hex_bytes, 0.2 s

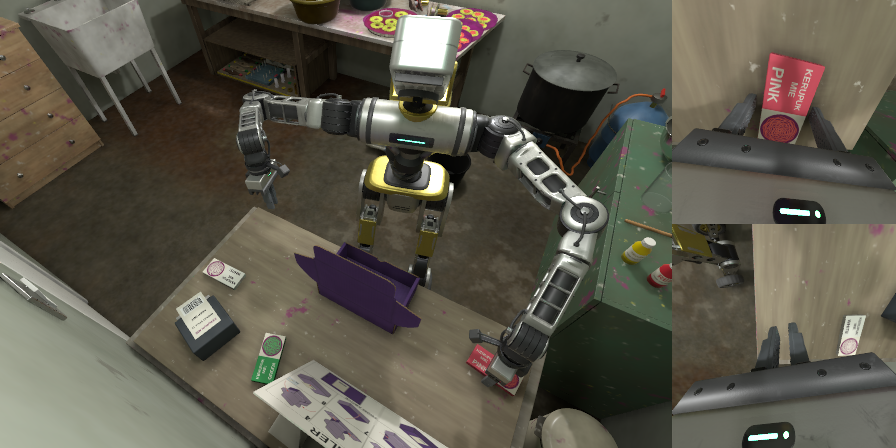R -229 788 676, 10 98 -17, -26 -14 -96, 14. L 356 936 231, 0 100 0, 65 0 76, 74. Base. Camera 969, -4 80 60, 100 5 0

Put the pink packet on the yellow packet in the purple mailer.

800800800800800800DF98008008008008008005B8800800800
